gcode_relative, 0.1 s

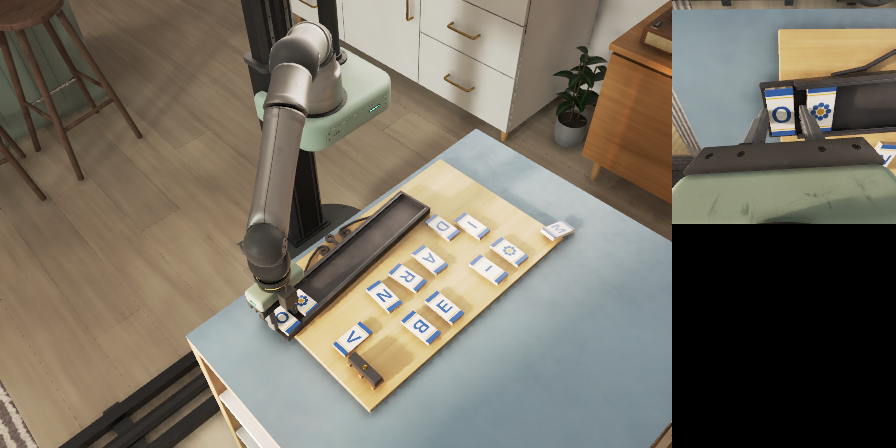R 497 -484 32, 0 0 -100, -8 100 0, 43. Base. Camera 1140 -811 1091, -53 40 -75, 66 74 -7

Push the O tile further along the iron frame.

G91 G1 X-0.8 Y14.3 Z0.7 A0.0 B0.0 C0.0 S42.8
